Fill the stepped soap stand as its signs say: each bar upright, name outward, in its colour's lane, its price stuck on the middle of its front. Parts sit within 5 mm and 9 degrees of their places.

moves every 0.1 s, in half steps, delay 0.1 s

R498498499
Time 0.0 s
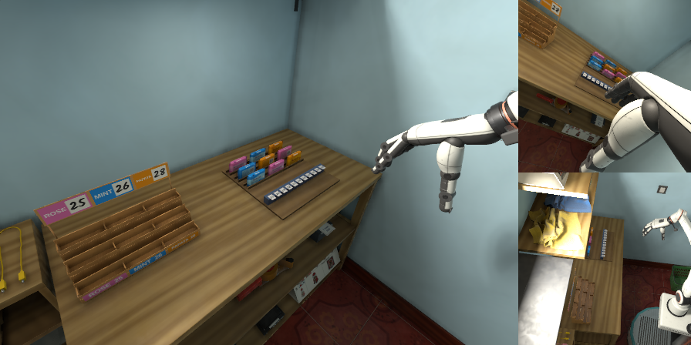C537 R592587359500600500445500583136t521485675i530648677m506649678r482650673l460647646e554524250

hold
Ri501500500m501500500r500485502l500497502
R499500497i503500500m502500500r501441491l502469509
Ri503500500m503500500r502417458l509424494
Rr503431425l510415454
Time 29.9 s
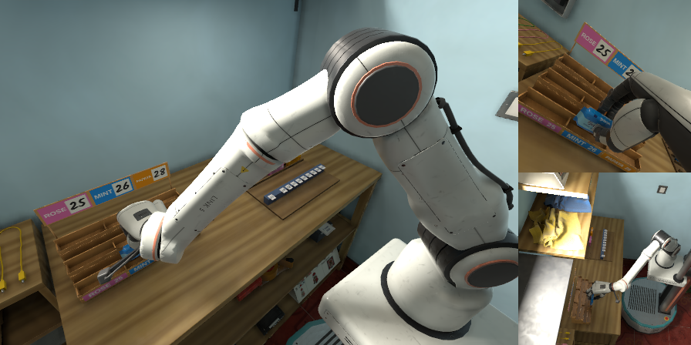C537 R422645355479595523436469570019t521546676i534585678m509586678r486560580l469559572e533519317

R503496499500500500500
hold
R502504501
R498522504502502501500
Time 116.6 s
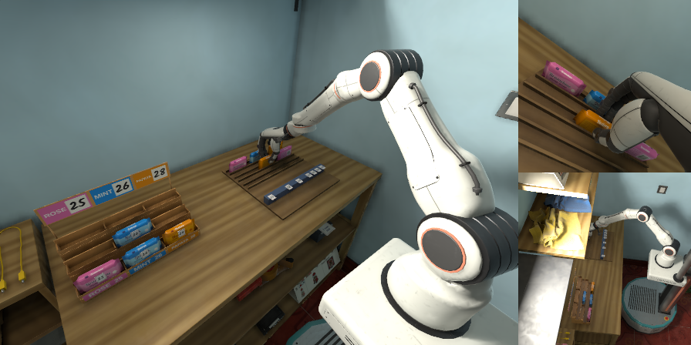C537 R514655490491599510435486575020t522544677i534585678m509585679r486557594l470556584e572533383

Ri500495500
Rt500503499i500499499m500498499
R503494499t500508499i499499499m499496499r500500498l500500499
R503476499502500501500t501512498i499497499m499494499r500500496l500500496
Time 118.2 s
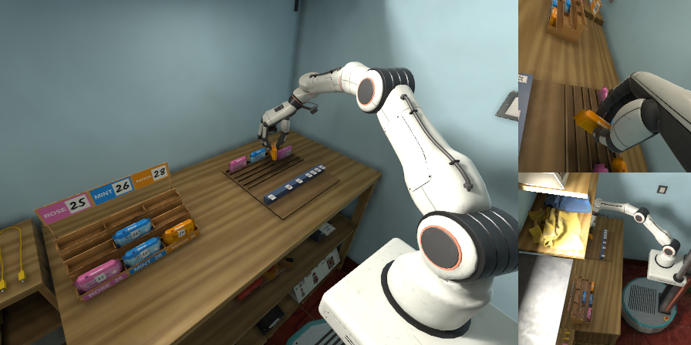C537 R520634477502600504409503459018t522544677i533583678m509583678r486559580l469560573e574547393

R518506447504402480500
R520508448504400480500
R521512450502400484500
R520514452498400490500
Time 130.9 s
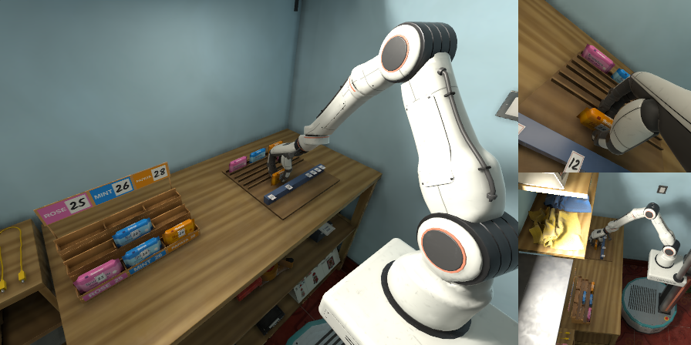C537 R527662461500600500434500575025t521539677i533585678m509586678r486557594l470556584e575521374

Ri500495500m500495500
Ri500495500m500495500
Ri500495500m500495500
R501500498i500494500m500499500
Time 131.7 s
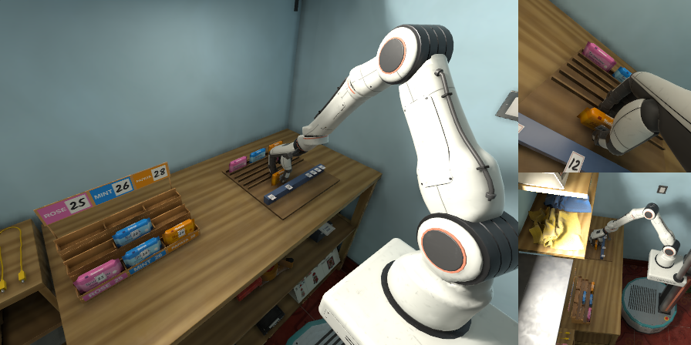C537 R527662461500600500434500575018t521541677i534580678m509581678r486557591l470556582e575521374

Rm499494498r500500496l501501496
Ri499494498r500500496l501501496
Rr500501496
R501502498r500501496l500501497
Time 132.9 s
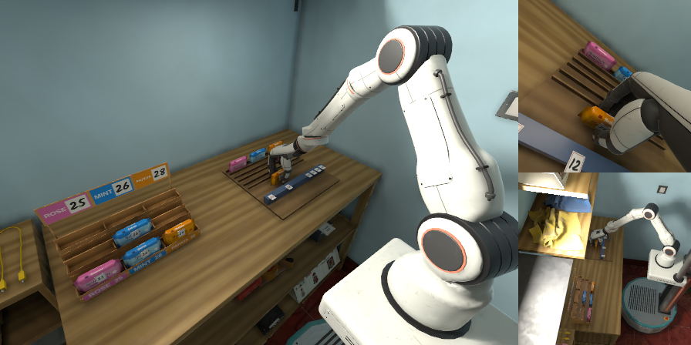C537 R527663461500600500434500575021t521540677i534582678m509582678r487557585l470557577e575521374

R505474493505500504500i500510500m500509500r500500503l500499502
R505478493506500507500t500500499i500508500r500498504l500499505
R505484493508500508500t500504500r499498504l500499505
R505488493511500509500t500505500r499500503l500500505
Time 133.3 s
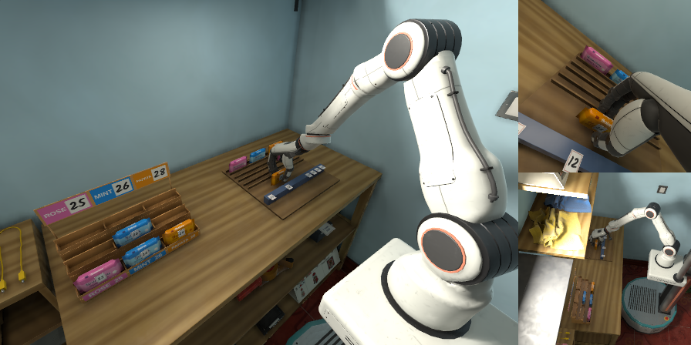C537 R528659461496600504434495575033t521537676i534591678m509591678r487556589l470556580e577518371

R505490493512500512500r500500502
R507494494514500512500t500502500r500501502
R506496496512500512500r500501502
R503498497510500508500
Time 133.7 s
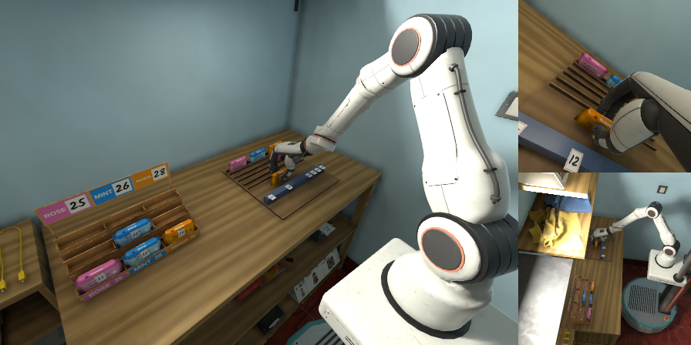C537 R528657460488598514435482574030t521541677i534591678m509592678r486556592l469556584e579517370

R502500496507500505500r500501502
hold
hold
R501498498
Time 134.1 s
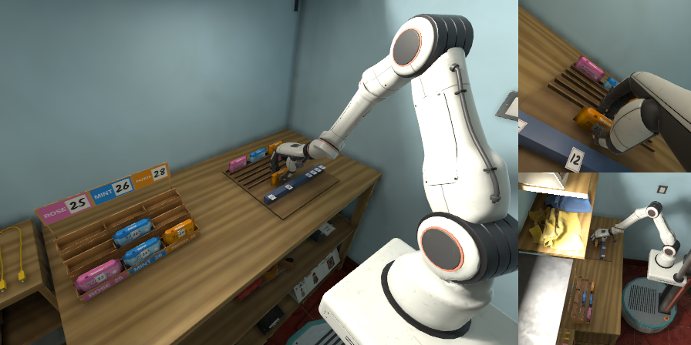C537 R528657460485597518436477573029t521541677i534591678m509592678r486557594l470556584e579517371

Rt500502500i500498500m500498500
Rt500505500i500495500m500495500
Rt500505500m500495500
Rt500505500i500495500m500495500
Rt500500499i499495500m500499500
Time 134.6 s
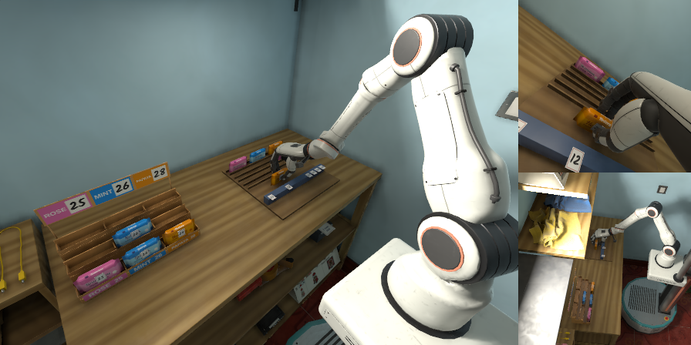C537 R528657460485597517436477573021t521545677i534587678m509588678r486557594l470556584e579517371

Rt500503499i499498499m500498499r500500499
Rt500508498i499498499m500497498r500500497l501500498
Rt501512497i499498498m500496498r500500496l501501496
Ri499496499r500500496
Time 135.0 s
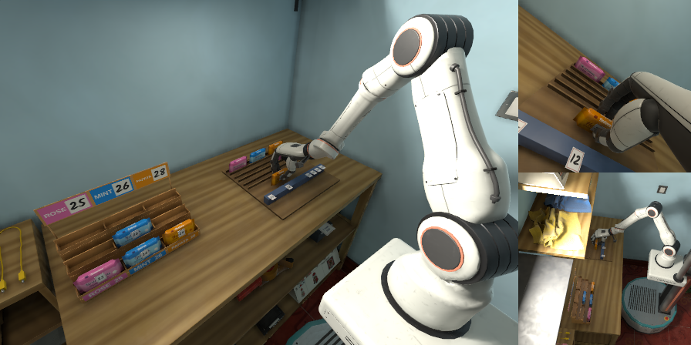C537 R528657460485597517436477573020t521545677i534586678m509586678r486557592l470556583e579517371

R503484497501496503500r500500496l501501496
R505468493505492504500m500496499r500500496l501501497
R494462484505492504500r499500496l500501497
R473470471503496503500r499501496l500500497
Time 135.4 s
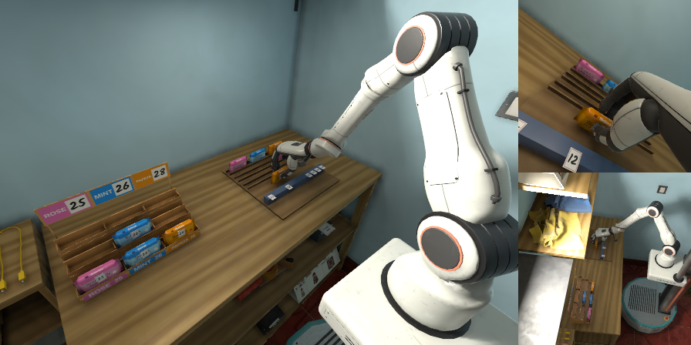C537 R528653459483597519433474570019t521546676i533586678m509587678r486557587l470558578e580514368

R443478450r500501496l500501497
R416480432
R401478420502500501500r500501497l500501497
R398474416
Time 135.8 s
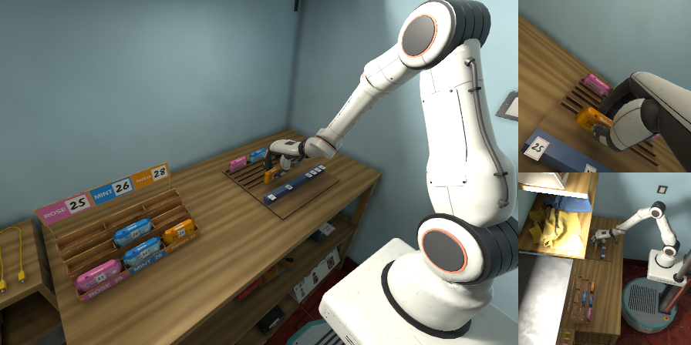C537 R514648448482596520433473569019t521546676i533586678m509587678r486558583l470559575e574510359

R399474415r499502498
R398472416501500503500
R398474416
R398474416501500503500r500502499
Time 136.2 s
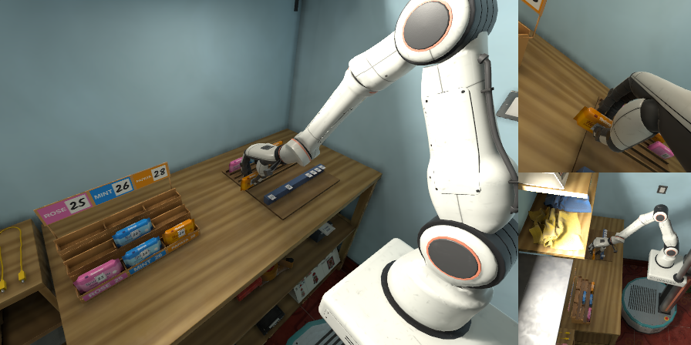C537 R492643430481596521434472569019t521546676i533586678m509586678r486560580l469559573e566506348

R400476417501500503500
R398478416
R400478417500500504500
R398480416
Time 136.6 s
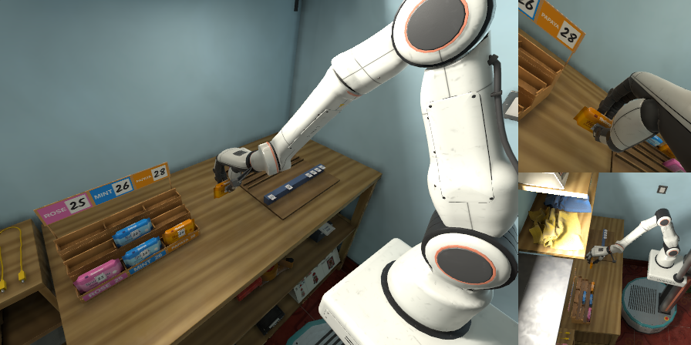C537 R467638410480595522434470569019t521546676i533586678m509587678r486561580l469559573e559506339

R398484416
R398488416499500502500
R407490422501502503500
R418494431
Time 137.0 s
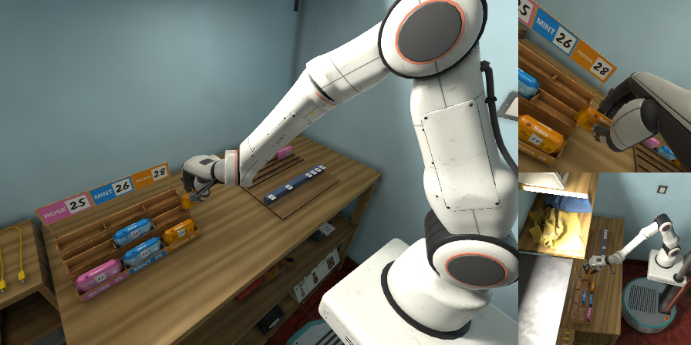C537 R444636393480595523435469570019t521546676i533586678m509587678r486561580l469559573e549509332

R439496449
R459496463
R480496481
hold
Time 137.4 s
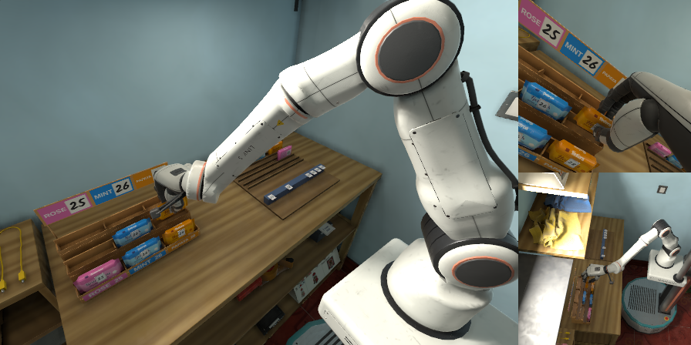C537 R434636384480595523435469570019t522546676i533586678m509587678r486561580l469559573e544512329

hold
hold
hold
hold
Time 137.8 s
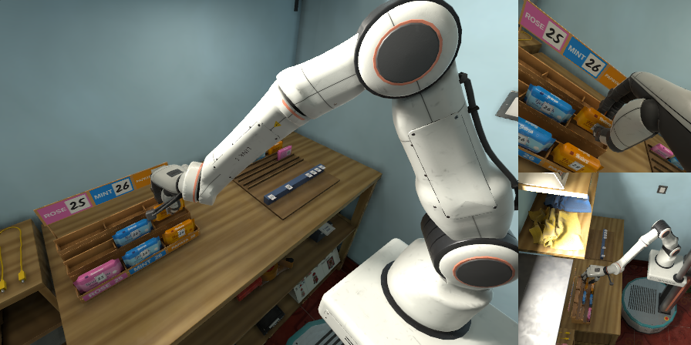C537 R434636384479595523435469570019t521546676i533586678m509587678r486561580l469559573e544512329

R504496502
hold
R504496502
hold
Rt500509498m499495498
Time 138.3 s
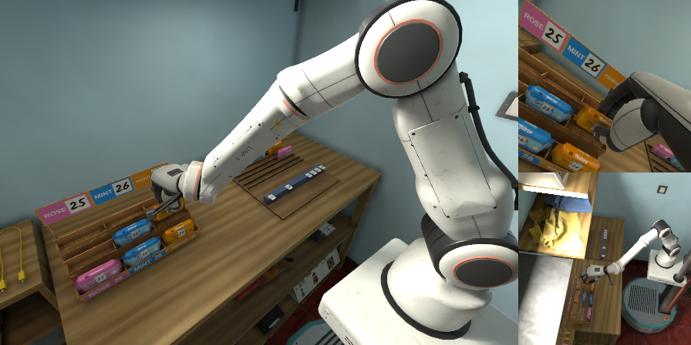C537 R434635384479595523435469570019t521546676i533586678m509587678r486561580l469559573e544512329

R502504501502502501500
R501522503504504500500
R499538502505504498500t500506499i500497499m500497499
R497538501t500501500i500499500m501500500
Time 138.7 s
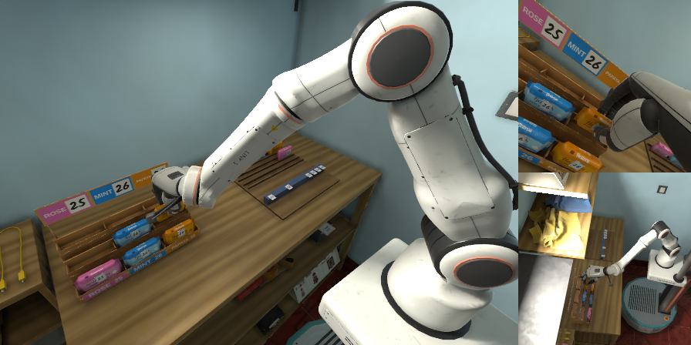C537 R434642385481595526437468571019t521545677i533586678m508586678r486561580l469559573e541515329

R499528502502500501500t500499500i500501500m500501500
R502512501t500499499i500502500m500502500
Rt500499499i500503500m500503500
Rt500498500i500503500m500503500
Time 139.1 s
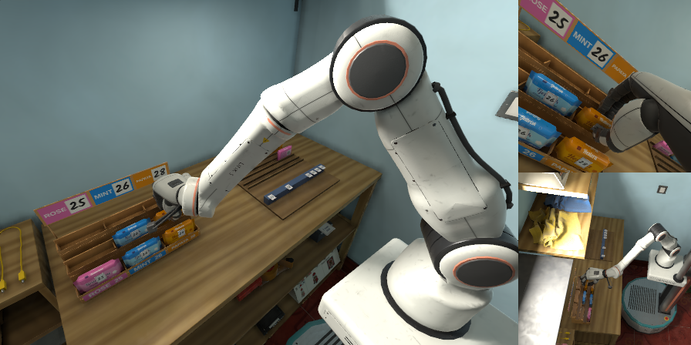C537 R433644385481594526437467570023t521544676i533588678m509588678r486561580l469559573e538517330

Rt500497500i500503500m500503500
Rt500498500
hold
hold
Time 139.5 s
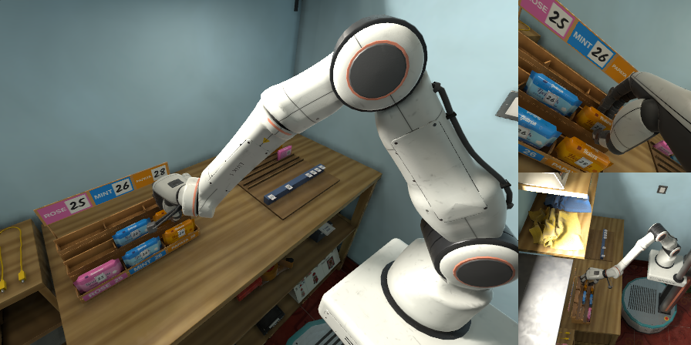C537 R433644385481594526437467570028t521541676i533591678m509591678r486561580l469559573e538517330

hold
R505478498502498505500
R508458497503496508500t500498500i500503500m500503500r500499502l500499502
R509442495499500502500t500497500r500500505l500498505
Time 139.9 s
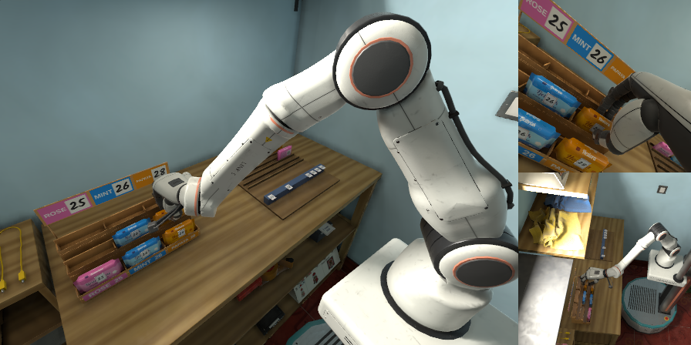C537 R434640385477593527437464569029t521541676i533591678m509592678r486561580l469559573e541515329

R509440495492502492500i500503500r500497508l500498504
R506448496489500489500r500499504l501498507
R507464499489500491500r500496506l501499506
R511478505490500494500r500497505l501499506
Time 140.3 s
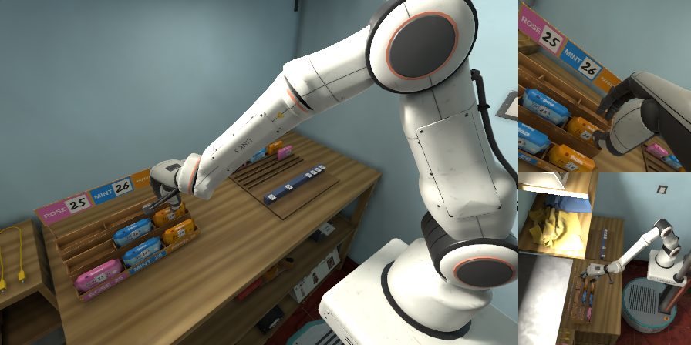C537 R435630384483596521435473571034t521539676i533594678m509594678r486558588l469556581e547510328

R519486517495500496500l501500503
R544494544502504496500r500500503l501500502
R567500569505508498500r500501502
R582502589507510499500
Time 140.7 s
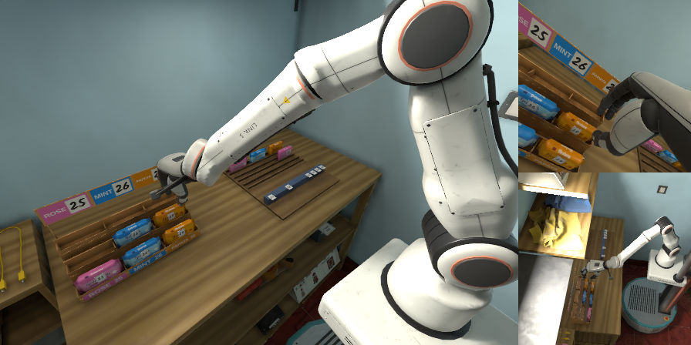C537 R444629393486597521437475573035t521539676i533594678m509594678r486556593l470556585e552507330

R588504595510510498500
R591508599509508499500
R589508598510508502500
R589510598510508502500
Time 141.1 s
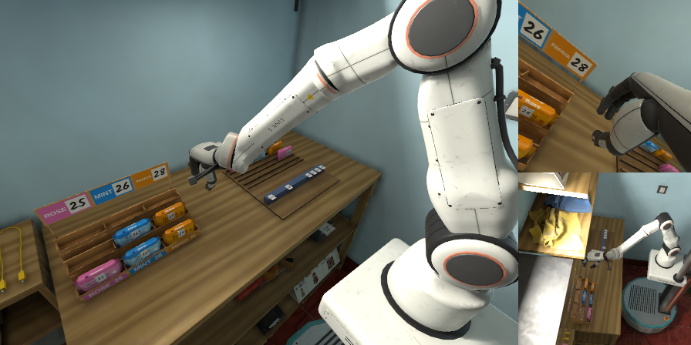C537 R465631417488595529442469575035t521539676i533594678m509594678r486557593l470556585e558506336

R587510597509508504500
R588510600507506505500
R590510601506504507500
R588510602505504509500
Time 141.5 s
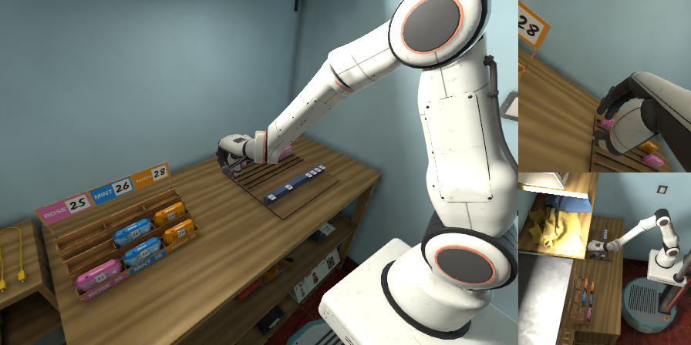C537 R481633437485593533446465576035t521539676i533594678m509594678r486557593l470556585e563507345

R588512602502502510500
R584512600501500509500
R581512597498500510500
R579512591496498509500
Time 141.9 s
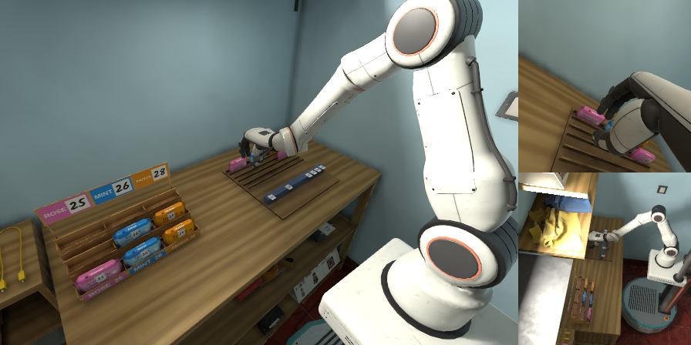C537 R499636459479592532449461577035t521539676i533594678m509594678r486557593l470556585e569511358

R577510591496496509500
R571510588497494507500
R567512584496494505500
R561510577495494502500
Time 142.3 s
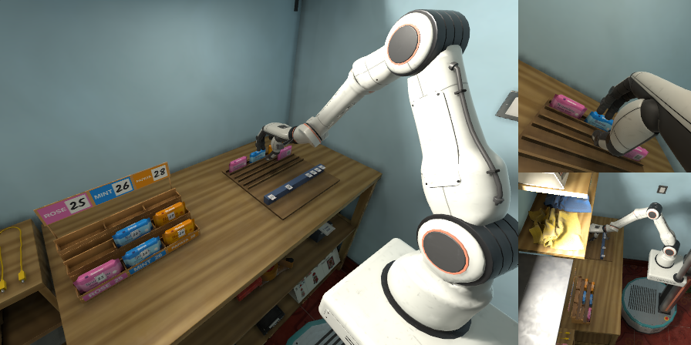C537 R514639478473592527447462576035t521539676i533594678m509594678r486557593l470556585e576517370

R554508568496494500500
R548506561496494498500
R548506561495492496500
R545506558497492492500
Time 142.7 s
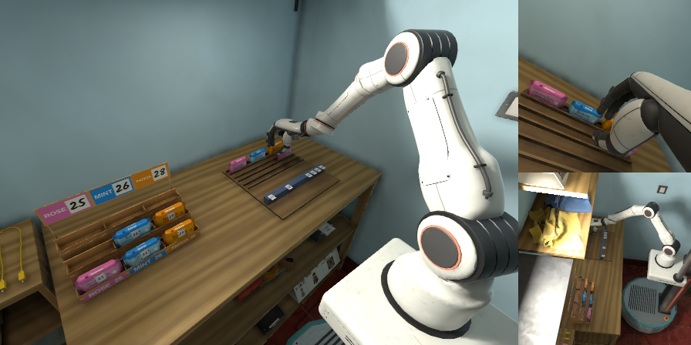C537 R525642492472594521442466574035t521539676i533594678m509594678r486557593l470556585e581525380

R542506554498494490500
R537506550498496490500
R535504547498498490500
R531504541500498489500
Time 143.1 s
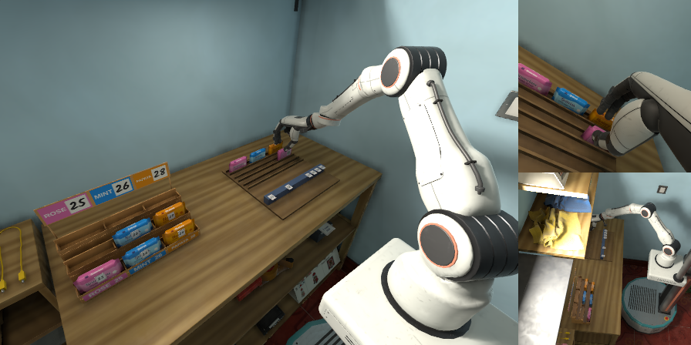C537 R535644505479596517437474573035t521539676i533594678m509594678r486557593l470556585e584533387

R525502534500498489500
R518502525499500491500
R513498516500500494500
R506498507
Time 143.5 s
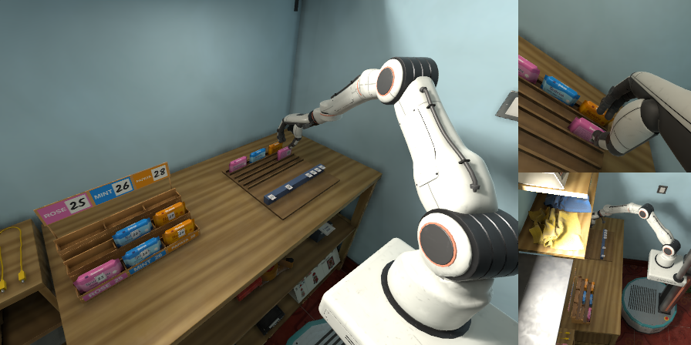C537 R538645509484598516434478572035t521539676i533594678m509594678r486557593l470556585e585538390

hold
hold
hold
hold
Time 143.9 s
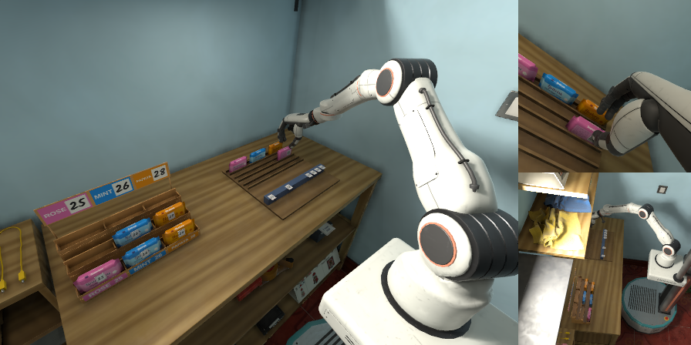C537 R539645510485597516434478572035t521539676i533594678m509594678r486557593l470556585e585538390

hold
R498498495
hold
R497498497
hold
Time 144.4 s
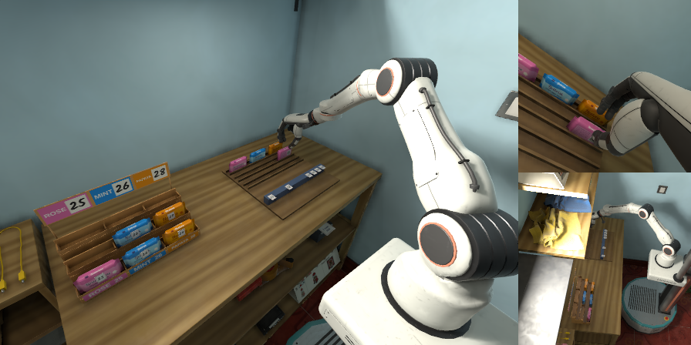C537 R538645510485597516434478572035t521539676i533594678m509594678r486557593l470556585e585537390

hold
R500504500499500497500
R497514503495500496500
R494528504494500493500
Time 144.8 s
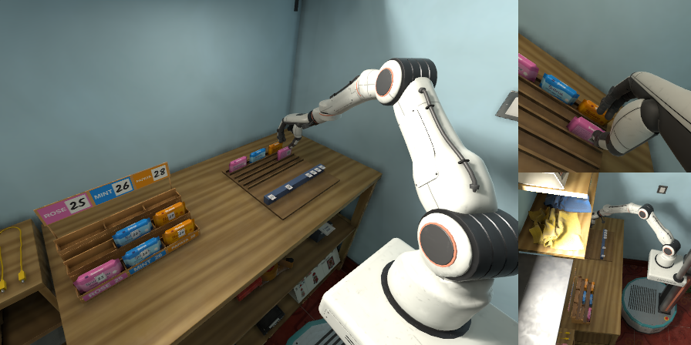C537 R538646510486598515434479572035t521539676i533594678m509594678r486557593l470556585e584539390

R495538502492500492500t500502500i500497500m500497500
R496536500493500495500t500504500i500495500m500495500
R498528499497500497500i500495500m500495500
R501514498t500504500i500494500m500495500
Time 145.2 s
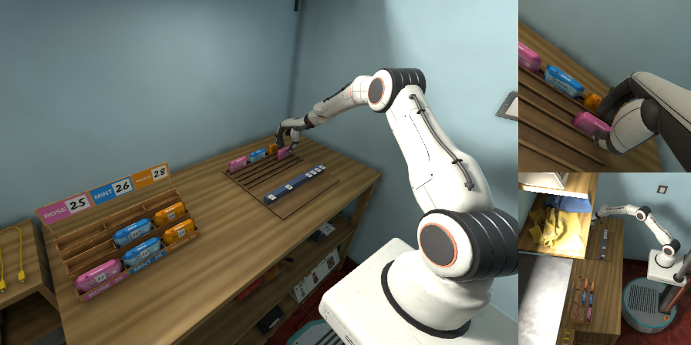C537 R537654511490599510433486573028t521541676i534591678m509591678r486557593l470556585e583545393

R501502498t500503500i500495500m500495500
Rt500503500i500494500m500495500
Rt500503501i500494500m500495500
Rt500501500i500499499m500499499
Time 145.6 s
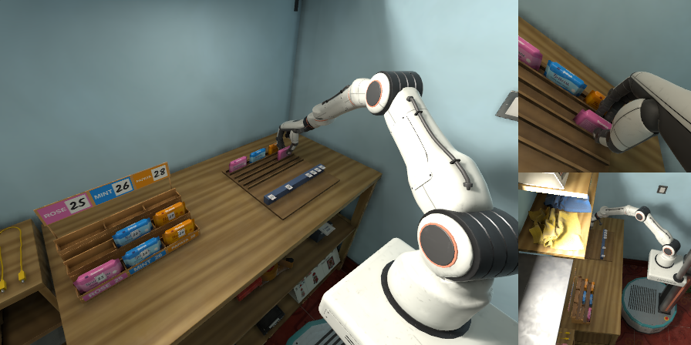C537 R537655511491599510433486573020t521544677i534584679m509585679r486557593l470556585e583545394

Rt501505498i499498498m500498498r500501498l500500498
R499496497t501509497i499497498m500497498r500500496l500500496
R501476498501500503500t501510497i499496499r500500496l501500496
R502450496m500496499r500500496l501501496
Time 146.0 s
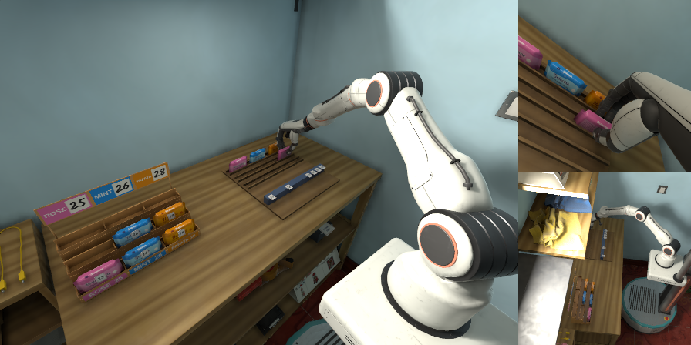C537 R537655510490599510433486573018t521545676i533585678m509585677r486557591l470556582e583544393

R504422495503502503500i499495499r500500496l501501496
R502410490507510505500r500501496
R501428483508534508500r499501496l500501497
R498456473506558511500r499501496l500501497
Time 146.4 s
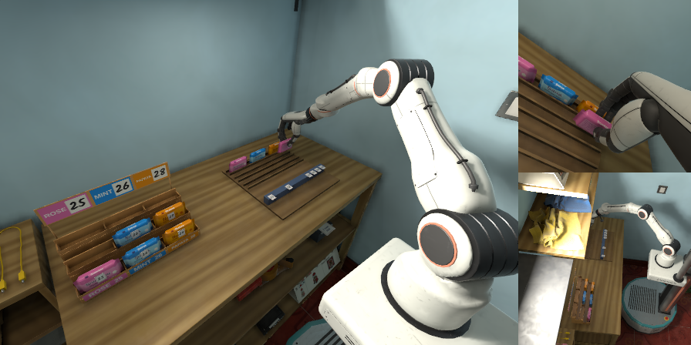C537 R538639510488598515439481577018t521545676i533584678m509585678r486557586l470557577e583532386

R500480468506562507500
R503488471504552500500r500501497l500501497
R502494475502544496500
R501498477500540494500
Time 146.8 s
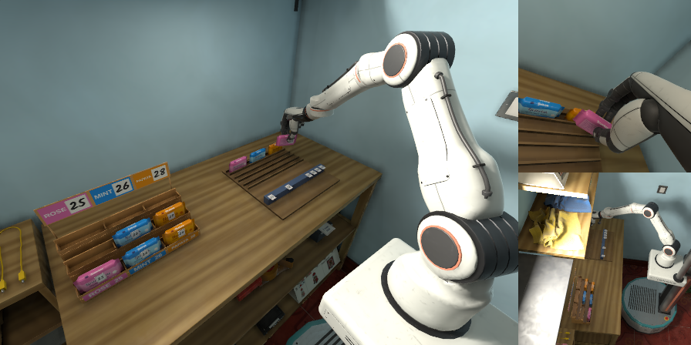C537 R538634505491597523476476594018t521545676i533584678m509584678r486558581l469558574e578522376

R502502470500544496500r499502499l500501499
R502502464504558500500
R502502460507570503500
R501502457514578508500r500502499
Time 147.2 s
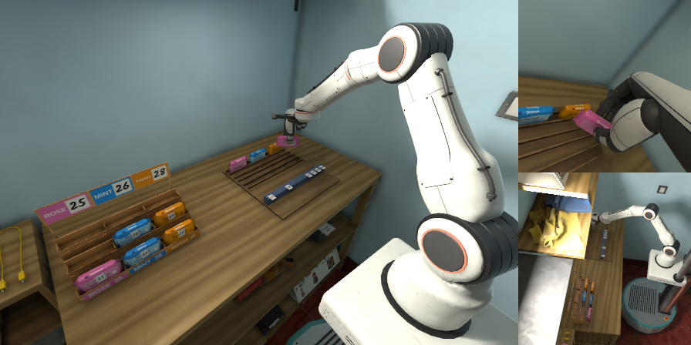C537 R539634498502596527520473594018t521545676i533584678m509584678r485560580l469560573e570520371

R502506453522584514500
R503508447523560507500
R502508442515518491500
R506504455499472476500
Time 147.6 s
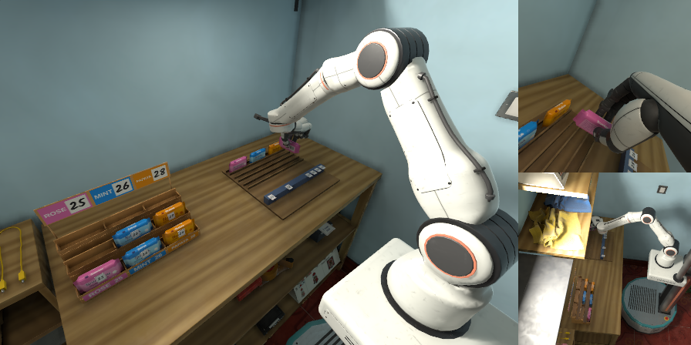C537 R540635490509592538557464574018t521545676i533584678m509584678r486561579l469560572e561522368

R504502476480436464500
R504502491469418459500
R500502494470414462500
R501500492474414463500
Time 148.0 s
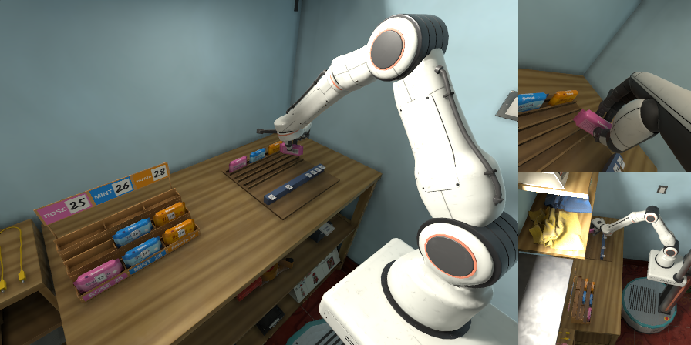C537 R541636484517593531507467594018t521545676i533584678m509584678r486561579l469560572e569515364

R500498489477410462500
R499498491481410462500
R501498492485408463500
R501498492489408465500
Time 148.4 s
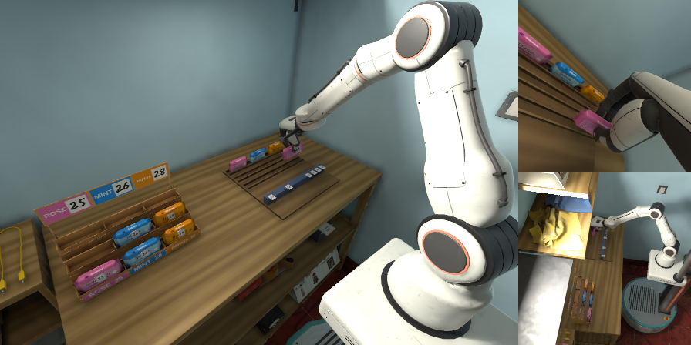C537 R541636482525592531440490580018t521545676i533584678m509584678r486561579l469560572e577512364

R501498492490408466500
R501498492492408466500
R504500491492406466500
R506502490494408467500
